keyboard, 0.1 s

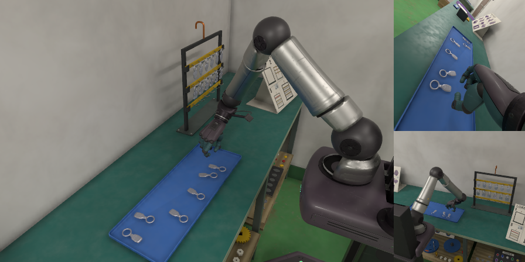R 49 660 865, -10 99 -3, -64 -9 -76, 15, tips 17 26 107, 17 68 108, 6 44 74, -10 40 66, -21 39 60. Base. Camera 1496, -1 54 84, 100 1 0

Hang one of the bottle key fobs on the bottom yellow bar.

> f6 s3 i1 q3
